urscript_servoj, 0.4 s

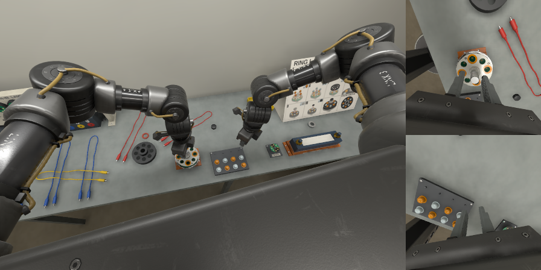R joints 82 39 -123 112 -56 -19 -58, 410 -289 874, 0 0 -100, 59 -81 0, 26. L joints 81 -6 -115 89 -66 -9 68, 422 -22 894, 0 0 -100, 89 -45 0, 38. Torso joints 864. Base. Head -15 60. Camera 115 -18 1543, 48 -13 -87, -26 -97 0
servoj([1.4292, 0.6890, -2.1449, 1.9465, -0.9745, -0.3362, -1.0099]) # right
rq_move(194) # right
servoj([1.4086, -0.1069, -1.9988, 1.5506, -1.1545, -0.1532, 1.1939]) # left
rq_move(166) # left
set_torso([0.864])
set_base([0.000, 0.000, 0.0000])
set_head([-0.2626, 1.0461])

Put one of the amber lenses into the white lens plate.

servoj([1.3425, 0.6754, -2.1499, 2.1271, -1.0111, -0.5168, -0.5939]) # right
servoj([1.4316, 0.0503, -2.0195, 1.7920, -1.1510, -0.2306, 1.2577]) # left
set_torso([0.865])
set_base([0.000, 0.000, 0.0001])
